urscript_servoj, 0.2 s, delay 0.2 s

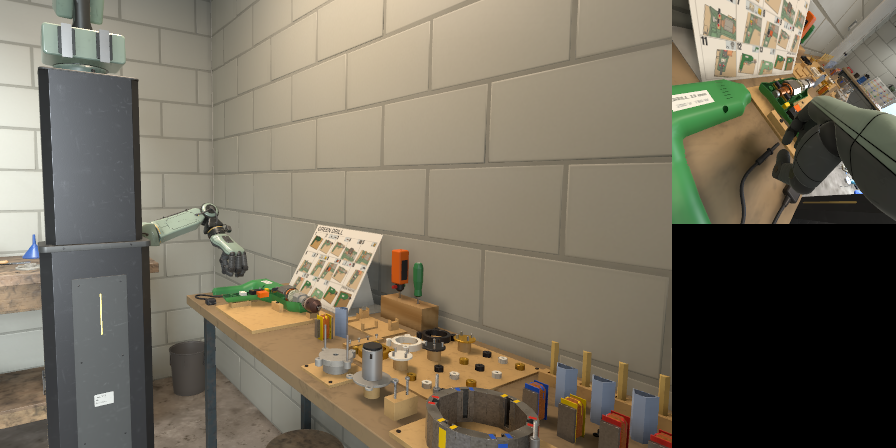R joints 72 8 96 -39 -101 76, 102 -471 80, -4 4 -100, -92 -38 2, 2, tips 22 41 129, 24 72 131, 8 52 90, -13 48 80. Torso joints 809. Base. Camera -1504 146 431, 83 -55 -9, -55 -83 1
servoj([1.2528, 0.1479, 1.6701, -0.6815, -1.7587, 1.3279])
rq_move(251)
set_thumb([0.022, 0.041, 0.129])
set_index([0.024, 0.072, 0.131])
set_middle([0.008, 0.052, 0.090])
set_ring([-0.013, 0.048, 0.080])
set_torso([0.809])
set_base([0.000, 0.000, 0.0000])

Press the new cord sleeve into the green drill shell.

servoj([1.2948, 0.1999, 1.5888, -0.6892, -1.8601, 1.5617])
rq_move(250)
set_index([0.024, 0.073, 0.131])
set_ring([-0.013, 0.049, 0.079])
set_base([0.000, 0.000, -0.0001])
